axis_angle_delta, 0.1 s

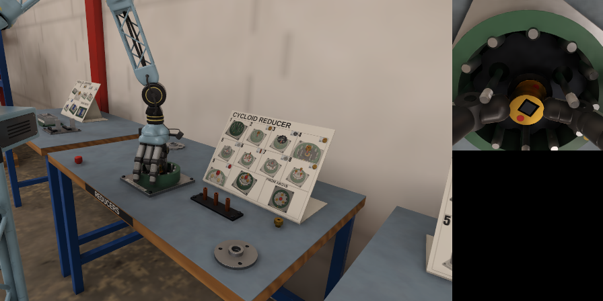R 418 -381 50, 0 -1 -100, -96 28 -1, 28, tips 0 -28 158, 30 95 176, 0 23 160, -30 95 176. Camera -581 -553 432, 95 -8 -29, -7 -100 5

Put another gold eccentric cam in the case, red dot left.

position: 0.0 0.0 0.0; gripper: 1.3; thumb: 0.0 0.6 -0.2; index: 0.0 0.1 0.0; middle: 0.0 -1.1 -0.5; ring: 0.0 0.0 0.0
